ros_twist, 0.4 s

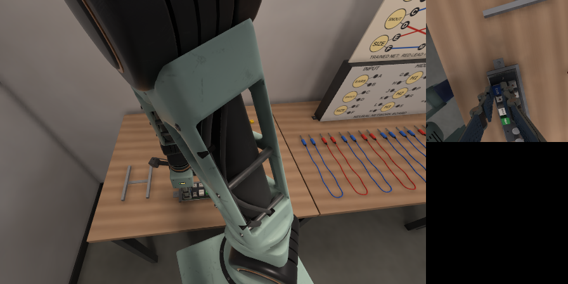R 291 98 53, 0 1 -100, 97 -23 0, 17. Base. Camera -9 108 666, 61 -22 -77, -34 -94 0

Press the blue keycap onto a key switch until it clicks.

twist: {linear: {x: 0.000, y: 0.001, z: 0.014}, angular: {x: 0.00, y: 0.00, z: 0.00}}
gripper: {position: 0.032}
cmd_vel: {linear: {x: 0.000, y: 0.000}, angular: {z: 0.000}}
